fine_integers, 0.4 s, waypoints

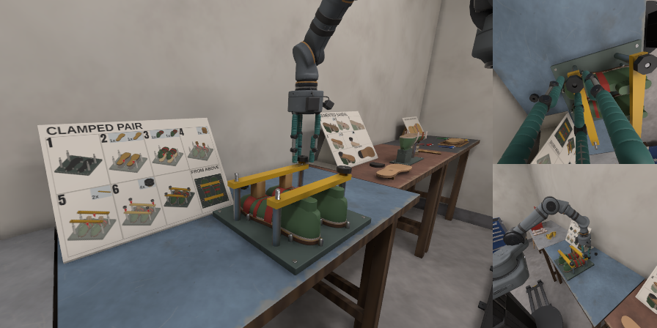R 591 -15 147, 0 0 -100, -90 -45 0, 46. Base. Camera 147 557 311, 76 -60 -26, -62 -79 0
59071,-1452,14739,-26708,16538,-41,4564,0,0,0

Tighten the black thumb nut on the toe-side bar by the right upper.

59053,-1437,14737,-26643,16642,-38,2762,-1,22,0
